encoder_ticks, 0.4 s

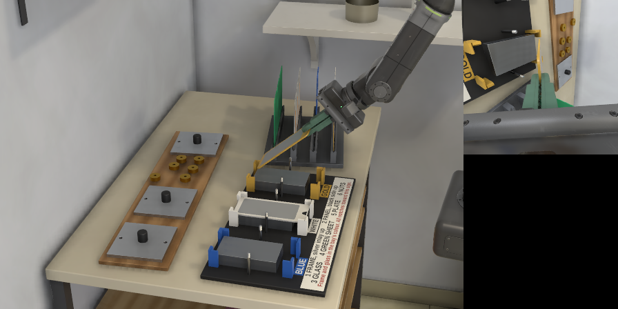R joints -8 26 127 3 -22 87, 490 -12 165, 74 8 -66, 66 10 75, 2. Torso joints 469. Base. Camera 17 1526 948, 35 -81 -47, -92 -39 -2
1961,2341,3497,2082,1802,3033,2,469,0,0,2048

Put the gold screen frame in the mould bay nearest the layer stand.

1947,2400,3532,2074,1649,3063,0,469,0,0,2048
